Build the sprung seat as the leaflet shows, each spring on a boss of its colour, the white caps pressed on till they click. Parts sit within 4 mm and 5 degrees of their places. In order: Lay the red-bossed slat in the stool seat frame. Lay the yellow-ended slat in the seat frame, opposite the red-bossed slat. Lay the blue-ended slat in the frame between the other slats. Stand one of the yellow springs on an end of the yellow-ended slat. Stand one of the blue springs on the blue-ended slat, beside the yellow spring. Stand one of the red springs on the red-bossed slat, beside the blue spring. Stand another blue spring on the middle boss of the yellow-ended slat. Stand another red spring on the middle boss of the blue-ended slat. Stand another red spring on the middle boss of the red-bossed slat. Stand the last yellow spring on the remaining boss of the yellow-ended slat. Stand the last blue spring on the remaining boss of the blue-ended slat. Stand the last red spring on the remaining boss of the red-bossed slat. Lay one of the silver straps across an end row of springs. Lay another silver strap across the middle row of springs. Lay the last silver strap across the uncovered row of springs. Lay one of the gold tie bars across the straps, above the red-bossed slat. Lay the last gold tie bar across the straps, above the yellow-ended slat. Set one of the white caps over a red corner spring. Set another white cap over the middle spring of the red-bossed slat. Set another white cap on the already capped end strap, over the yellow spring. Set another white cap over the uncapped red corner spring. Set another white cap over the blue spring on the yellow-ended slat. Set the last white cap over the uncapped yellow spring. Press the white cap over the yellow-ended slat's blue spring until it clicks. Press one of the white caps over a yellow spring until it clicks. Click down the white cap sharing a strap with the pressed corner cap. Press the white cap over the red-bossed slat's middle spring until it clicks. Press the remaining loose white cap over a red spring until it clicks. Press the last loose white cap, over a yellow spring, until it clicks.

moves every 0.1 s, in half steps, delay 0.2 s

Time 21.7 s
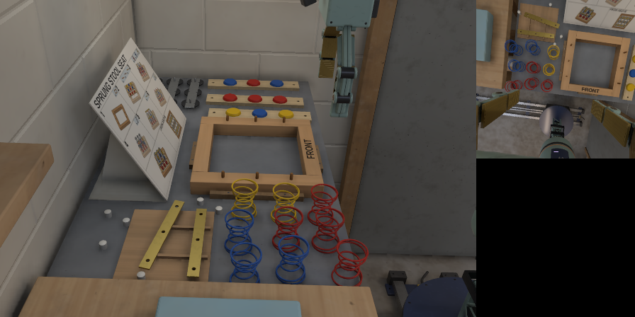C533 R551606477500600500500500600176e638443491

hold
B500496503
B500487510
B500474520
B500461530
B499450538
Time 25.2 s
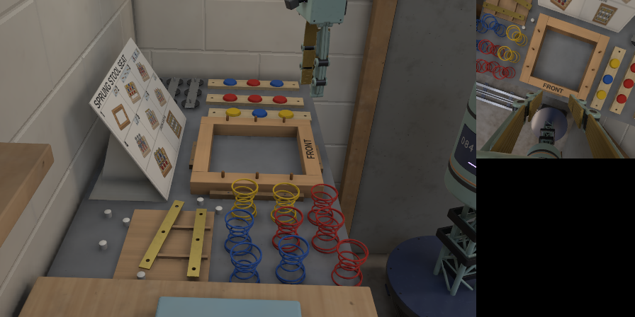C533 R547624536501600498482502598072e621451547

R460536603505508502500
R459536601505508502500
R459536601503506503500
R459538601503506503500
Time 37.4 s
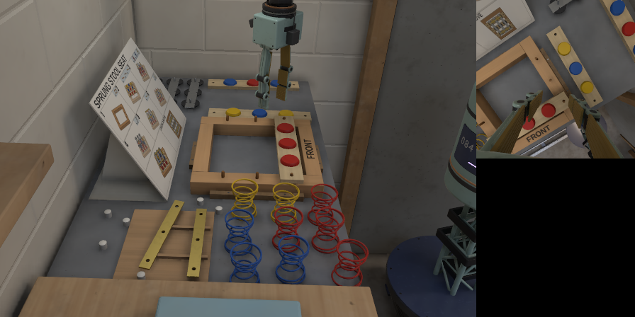C533 R526649564500600499559501581072e595469562

R484510553503462501500
R486512552503462501500
R485510551503462501500
R486510548501464502500
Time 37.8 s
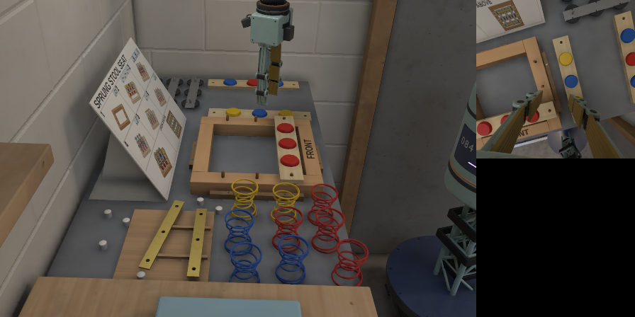C533 R523651575500600499534500594072e592472568

R487514544501466502500
R490522540503470501500
R492538531503480501500
R493550522503490501500
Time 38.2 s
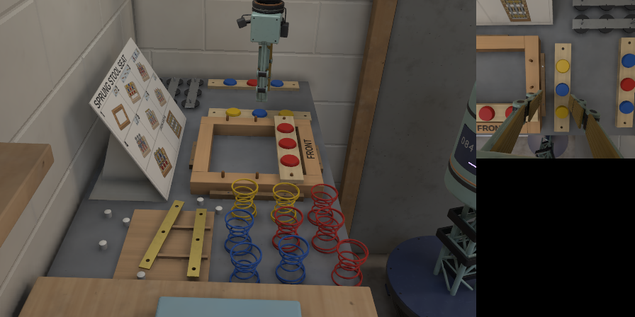C533 R521654585500600499508501600072e589475574

R496548512
R500534504
R501516502
R500510500
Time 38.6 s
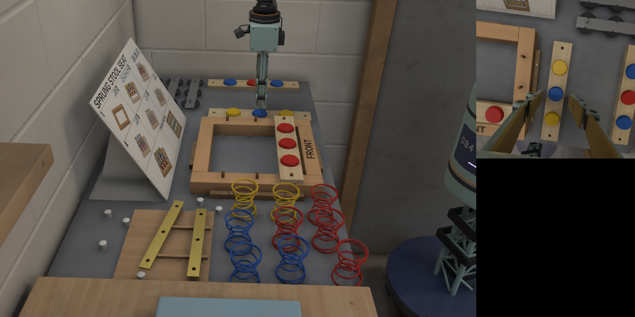C533 R519663589501600500501500600072e584481577

hold
hold
hold
hold
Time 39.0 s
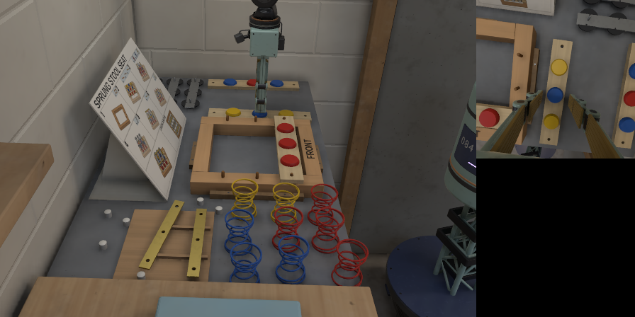C533 R520665589500600500502500600072e583482577

R499514498
R499526498
R498534501
R500528500
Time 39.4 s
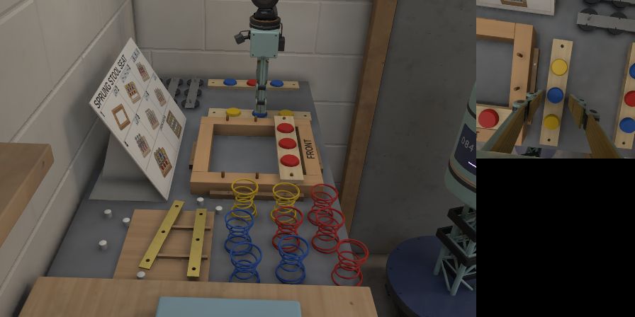C533 R519668589500600500502500600072e582483577

R500526500
R500522500
R500514500
R500508500
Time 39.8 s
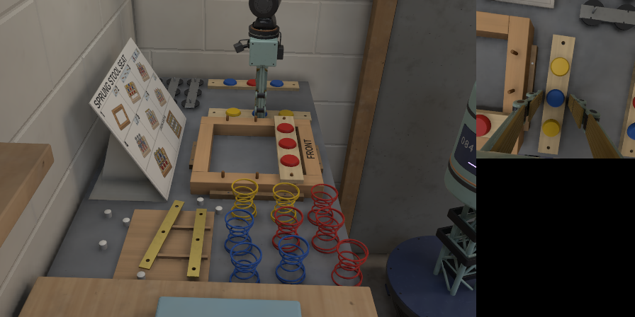C533 R519673589500600500502500600072e579487577

hold
hold
R500500500500500500476
R500500500
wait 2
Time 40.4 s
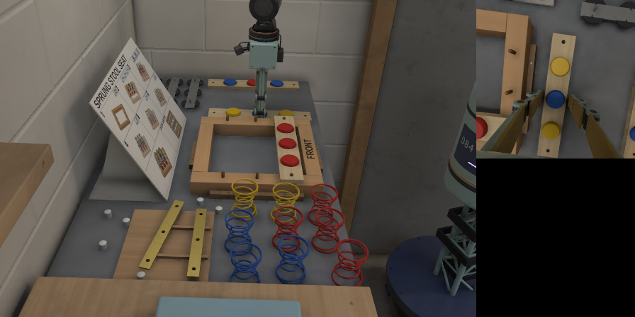C533 R519674589500600500502500600072e578488578

hold
hold
hold
hold
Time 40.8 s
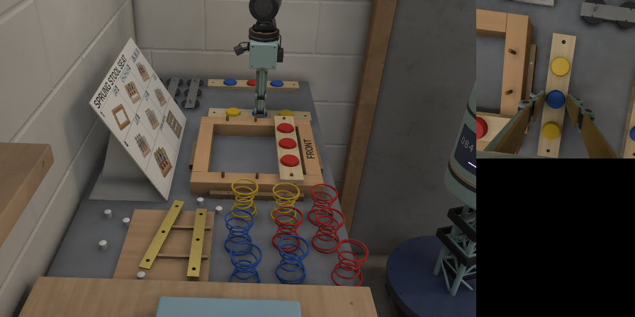C533 R519674589500600500502500600057e578488578

R500484500
R499466498
R498442490
R493430481500502500500
R489434472499516498500
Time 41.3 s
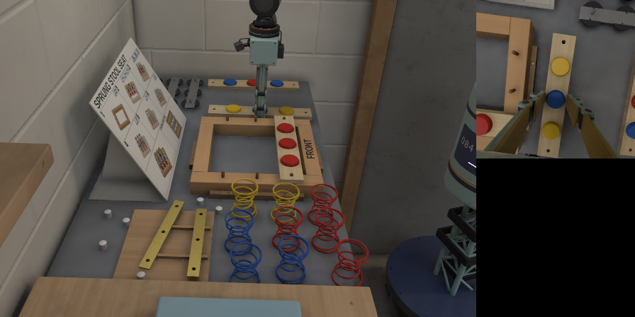C533 R519668588499600500502500600057e582483576

R485448465499530498500
R481464460499538498500
R480468454498540501500
R479472450499538503500
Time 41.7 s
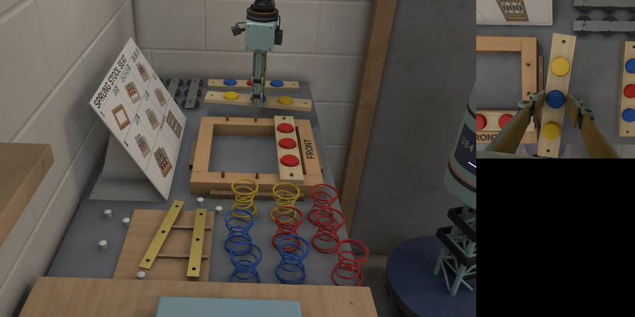C533 R516657581501600501520499598057e586478571

R481476449498538501500
R480480448500538500500
R478482448500538500500
R478482446498540501500
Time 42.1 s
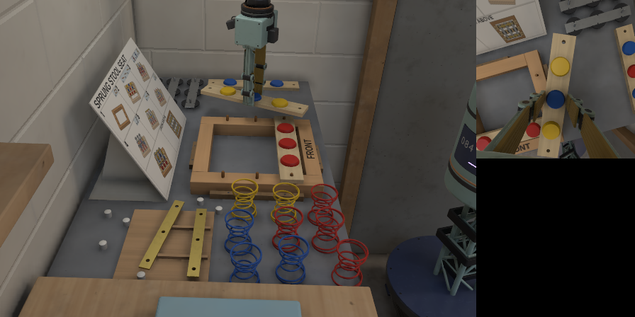C533 R512651571500600501547499588057e587476564

R478484448498540501500
R480488446498538501500
R477492445498538501500
R478494446498538501500
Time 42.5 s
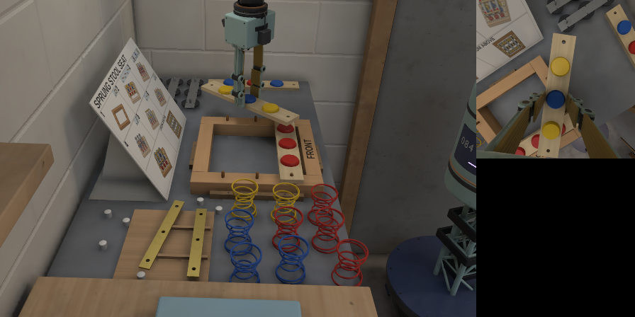C533 R508648560500600501570499571057e587476557

R480494446498538501500
R477494445498538501500
R477494445498538501500
R478496446498538501500
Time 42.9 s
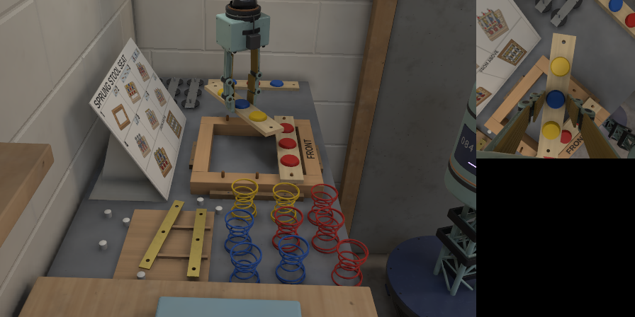C533 R503647548501600501588499548057e585478551

R480494446499538503500
R478494448501538502500
R481496449500536500500
R483502455498532501500
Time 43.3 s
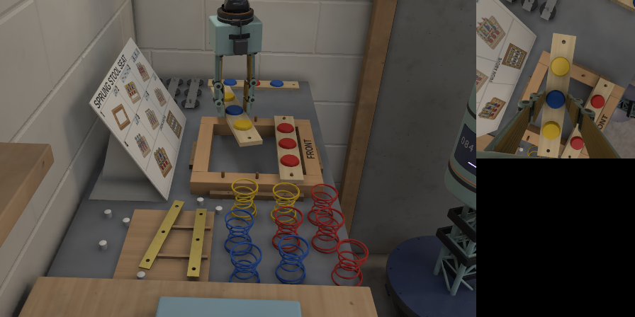C533 R498646536501600501598499518057e583480544

R483508460498528501500
R487526466498518501500
R488544475498510501500
R495548487
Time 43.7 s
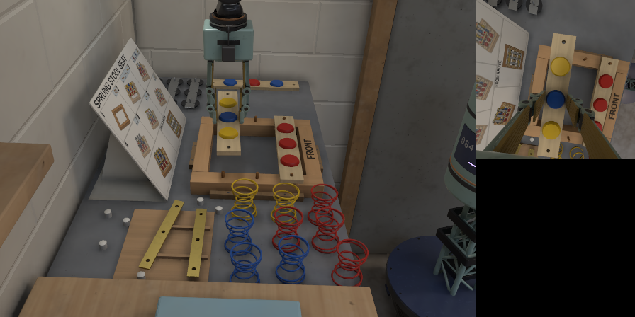C533 R495648529501600501600499502057e580484539

R499536496
R502522499
R500516500
R500510500
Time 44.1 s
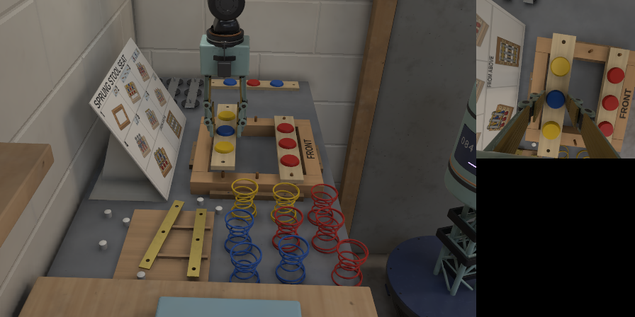C533 R494657527501600500600499500057e576489538

R500504500
hold
hold
hold
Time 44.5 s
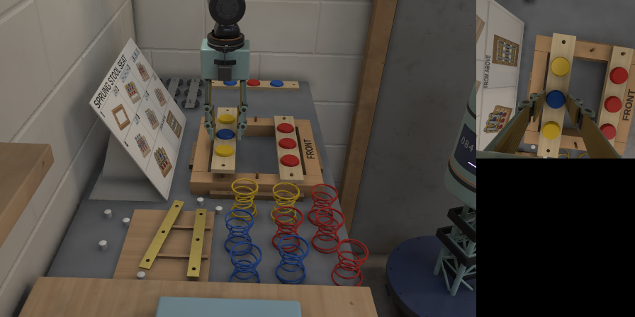C533 R494658527501600500600499500057e576489538

hold
R500500500
R501504502
R501508502
R500510500
R500510500
R498510501
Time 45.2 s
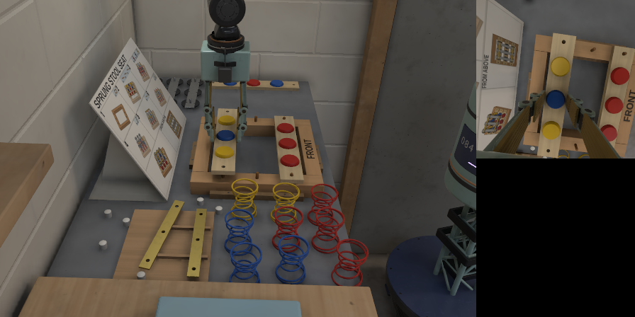C533 R494660527501600500600499500057e575490538

R500510500
R500510500
R500510500
R500510500
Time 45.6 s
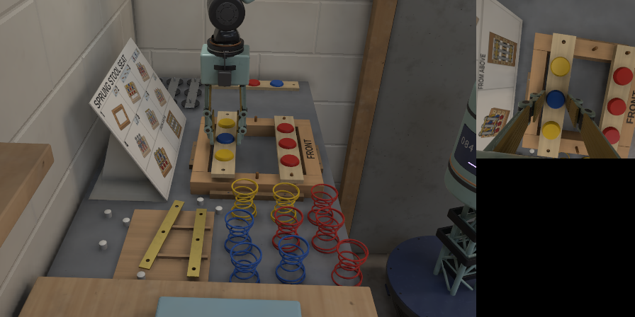C533 R494662527501600500600499500057e574492538

R500508500
R500504500
hold
hold
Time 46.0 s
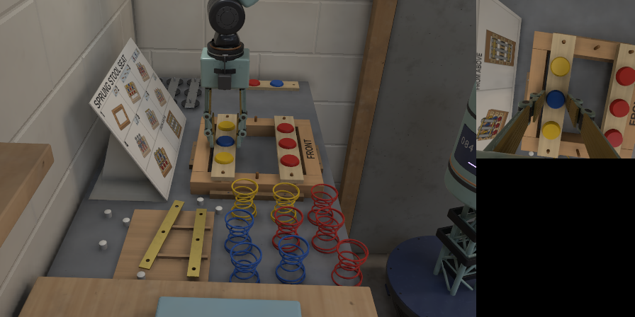C533 R494664527501600500600499500057e573493538

R500502500500500500511
hold
hold
hold
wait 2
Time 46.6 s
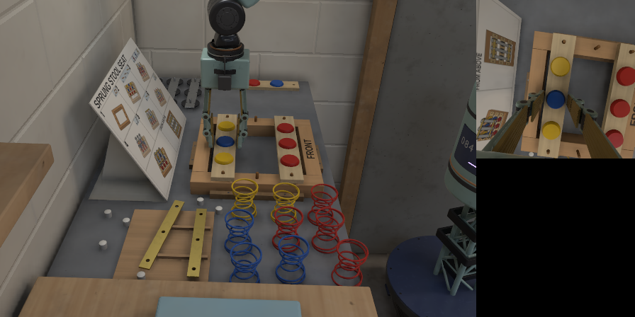C533 R494664527501600500600499500068e573493538

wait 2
R500484500
R501468502
R503446514
R505438530500500500495
R509446559
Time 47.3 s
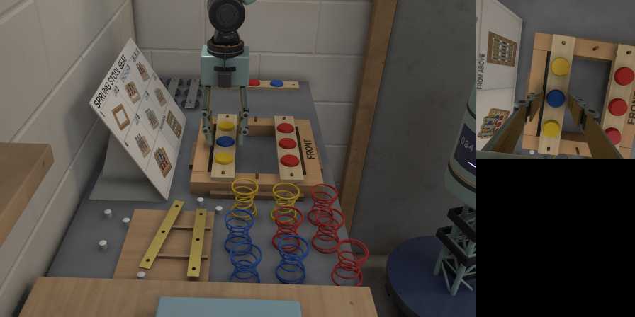C533 R495660527501600500600499500068e576489539

R514464582
R517484601
R519490608
R519494613
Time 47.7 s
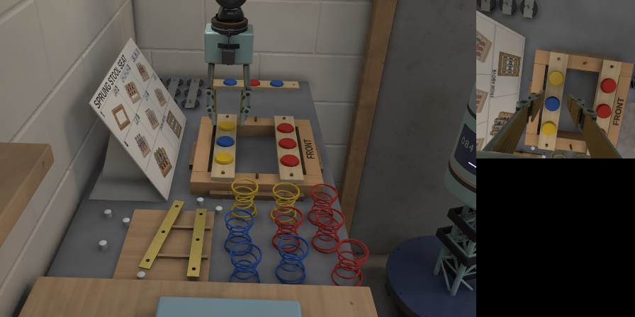C533 R497650541500600500600500500063e581482548

R522494614
R521494612
R521494612
R519494613
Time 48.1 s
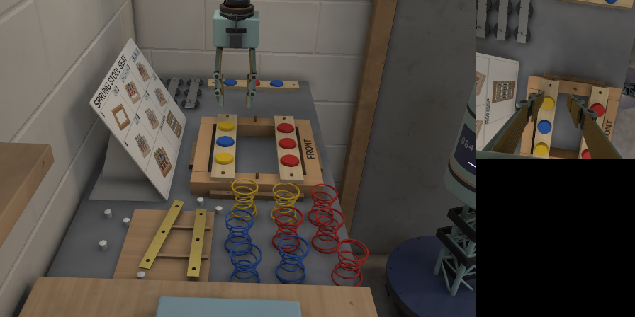C533 R501649564500600499600500500063e584480562

R519494613
R518496611
R519498613
R518502611
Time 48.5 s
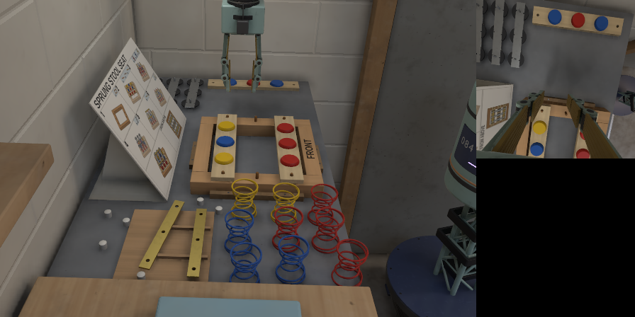C533 R505648587500600499600500500063e586479576

R521506612
R520510610504498500500
R520514610
R518516611
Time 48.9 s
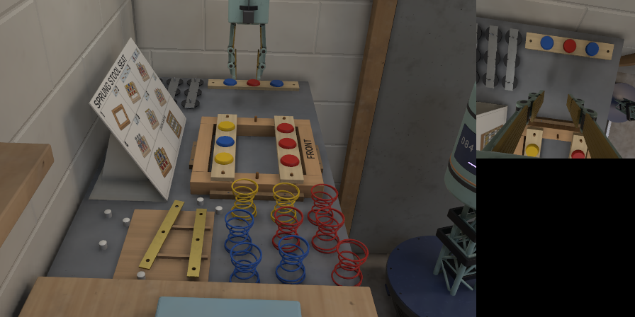C533 R509648610500600499600500500063e588480590

R518520611
R517522602
R517528590
R511542564
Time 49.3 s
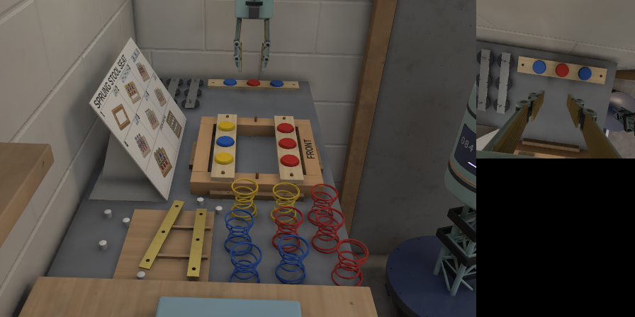C533 R513652633500600499600500501063e589484603

R505556537
R501550515
R499536503
R499518498
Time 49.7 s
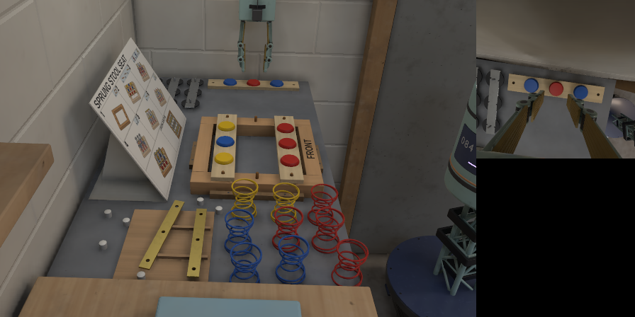C533 R515661645500600499600500501063e587491611

R499510498
hold
hold
hold
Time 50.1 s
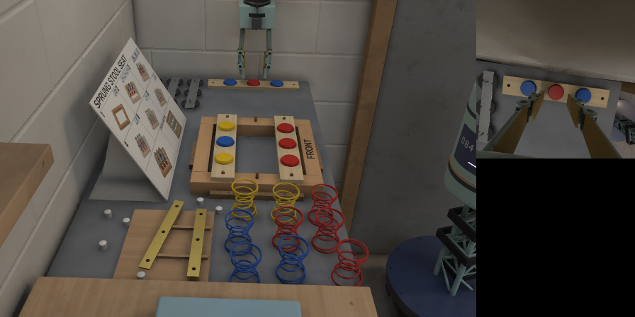C533 R515665645500600500600500501063e585492611

R500514500
R499528498
R499536498
R500530500
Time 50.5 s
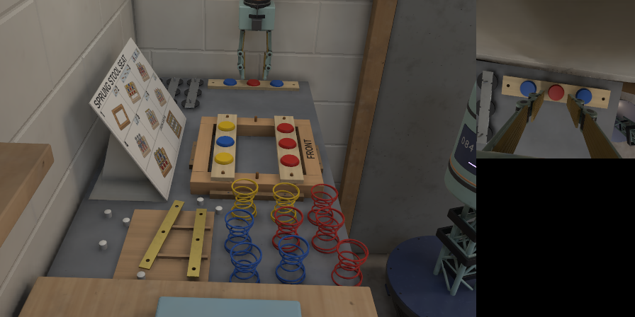C533 R515667645500600500600500501063e584494611

R499518503
R498510501
hold
hold
